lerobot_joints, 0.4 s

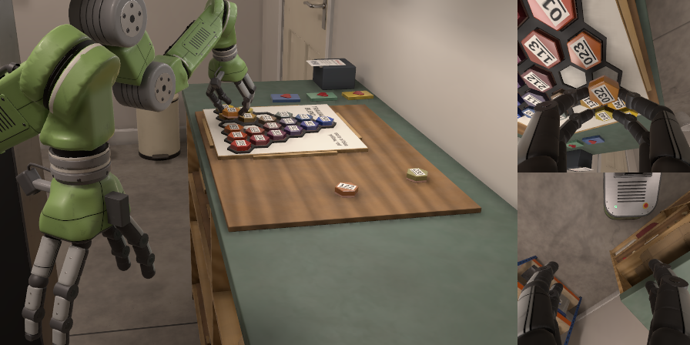R joints 7 -39 76 79 109 160 12, 392 -237 148, 0 0 -100, 0 100 0, 126, tips 18 -74 147, 18 74 147, -18 74 147, -18 -74 147. L joints 90 -2 22 94 140 115 58, 70 663 73, -4 34 -94, -99 -12 0, 38, tips 18 27 147, 18 -28 147, -18 -23 146, -18 22 146. Torso joints 788. Base. Camera 811 -674 554, -41 82 -40, 89 45 2
{"right_j1.pos": 7.4, "right_j2.pos": -38.8, "right_j3.pos": 76.5, "right_j4.pos": 79.3, "right_j5.pos": 109.2, "right_j6.pos": 160.3, "right_j7.pos": 11.7, "right_grip.pos": 100, "right_thumb_x.pos": 18.4, "right_thumb_y.pos": -73.8, "right_thumb_z.pos": 146.7, "right_index_x.pos": 18.4, "right_index_y.pos": 73.6, "right_index_z.pos": 146.7, "right_middle_x.pos": -18.4, "right_middle_y.pos": 73.6, "right_middle_z.pos": 146.7, "right_ring_x.pos": -18.4, "right_ring_y.pos": -73.6, "right_ring_z.pos": 146.7, "left_j1.pos": 90.2, "left_j2.pos": -1.8, "left_j3.pos": 21.6, "left_j4.pos": 93.8, "left_j5.pos": 140.0, "left_j6.pos": 114.8, "left_j7.pos": 58.3, "left_grip.pos": 30, "left_thumb_x.pos": 18.4, "left_thumb_y.pos": 26.6, "left_thumb_z.pos": 146.7, "left_index_x.pos": 18.4, "left_index_y.pos": -27.7, "left_index_z.pos": 146.9, "left_middle_x.pos": -18.4, "left_middle_y.pos": -23.2, "left_middle_z.pos": 145.9, "left_ring_x.pos": -18.4, "left_ring_y.pos": 21.8, "left_ring_z.pos": 145.5, "t1.pos": 788.2, "forward.pos": 0.0, "left.pos": 0.0, "turn_left.pos": 0.0}

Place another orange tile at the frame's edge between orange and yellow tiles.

{"right_j1.pos": 7.4, "right_j2.pos": -38.8, "right_j3.pos": 76.5, "right_j4.pos": 79.4, "right_j5.pos": 109.2, "right_j6.pos": 160.3, "right_j7.pos": 11.8, "right_grip.pos": 100, "right_thumb_x.pos": 18.4, "right_thumb_y.pos": -73.8, "right_thumb_z.pos": 146.7, "right_index_x.pos": 18.4, "right_index_y.pos": 73.6, "right_index_z.pos": 146.7, "right_middle_x.pos": -18.4, "right_middle_y.pos": 73.6, "right_middle_z.pos": 146.7, "right_ring_x.pos": -18.4, "right_ring_y.pos": -73.6, "right_ring_z.pos": 146.7, "left_j1.pos": 90.2, "left_j2.pos": -1.7, "left_j3.pos": 20.7, "left_j4.pos": 93.3, "left_j5.pos": 140.2, "left_j6.pos": 113.1, "left_j7.pos": 59.6, "left_grip.pos": 19, "left_thumb_x.pos": 18.4, "left_thumb_y.pos": 22.4, "left_thumb_z.pos": 145.8, "left_index_x.pos": 18.4, "left_index_y.pos": -21.5, "left_index_z.pos": 145.8, "left_middle_x.pos": -18.4, "left_middle_y.pos": -23.3, "left_middle_z.pos": 146.1, "left_ring_x.pos": -18.4, "left_ring_y.pos": 21.7, "left_ring_z.pos": 145.6, "t1.pos": 788.3, "forward.pos": 0.0, "left.pos": 0.0, "turn_left.pos": 0.0}
